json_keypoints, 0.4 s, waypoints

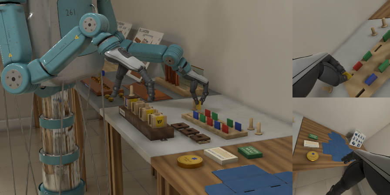R 428 -201 242, 0 0 -100, 100 0 0, 96, tips 15 -12 123, 21 106 124, 4 106 125. L 385 438 69, 0 0 -100, -68 -73 0, 1, tips 15 -38 124, 21 -53 126, 4 -55 125. Base. Camera 1069 -1372 553, -44 87 -23, 89 45 -3
{"right": {"points": [427.9, -201.3, 361.6, 369.8, -201.3, 241.6, 485.8, -201.2, 241.6], "thumb": [15.0, -12.0, 123.1], "index": [21.2, 105.6, 124.3], "middle": [4.0, 106.3, 125.3]}, "left": {"points": [384.5, 437.5, 189.3, 377.6, 430.2, 69.2, 391.7, 445.4, 69.3], "thumb": [15.1, -38.0, 124.1], "index": [21.0, -52.9, 125.6], "middle": [3.9, -54.6, 125.1]}, "base": [0.0, 0.0, 0.000]}

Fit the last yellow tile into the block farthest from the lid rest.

{"right": {"points": [427.5, -201.2, 361.8, 369.5, -201.2, 241.8, 485.5, -201.1, 241.8]}, "left": {"points": [314.6, 382.2, 257.5, 306.4, 380.8, 137.3, 325.8, 385.6, 137.6], "thumb": [16.2, -47.2, 121.2], "index": [20.2, -45.9, 123.1], "middle": [4.1, -51.7, 123.8]}}
